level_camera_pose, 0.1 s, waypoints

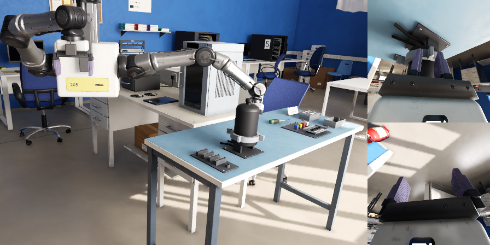R -363 157 1022, 0 100 0, 99 0 16, 94. L 376 452 1503, -14 94 -31, 90 0 -43, 28. Base. Camera 575, 1 30 95, 100 -5 0
R409539505500600500599500516094 L594613626486594469590500457028 B500500500

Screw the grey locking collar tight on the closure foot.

L578612628506594466599500517032
